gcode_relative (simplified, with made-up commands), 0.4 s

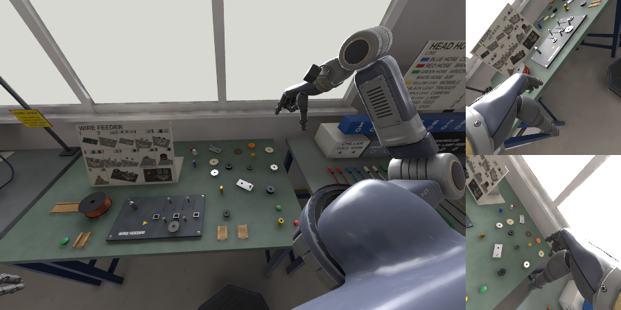R 393 -443 381, 0 0 -100, 100 0 0, 71, tips 15 -12 123, 16 104 124, 6 44 78, -10 40 73, -22 37 73. L 403 437 133, 0 0 -100, -62 78 0, 96, tips 15 12 123, 21 -106 124, 4 -106 125, -13 -107 122, -28 -104 102. Base. Head -32 43. Camera 103 -43 646, 62 -38 -69, -52 -85 0

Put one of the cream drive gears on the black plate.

T1 G91 G1 X7.3 Y4.3 Z-7.9 A0.0 B0.0 C1.0 S62.0
T1 M100 (thumb) 0.2 8.7 0.9
T1 M100 (index) 0.1 -8.7 0.9
T1 M100 (ring) -0.7 -0.1 -0.2
T1 M100 (little) 0.5 1.0 -1.7
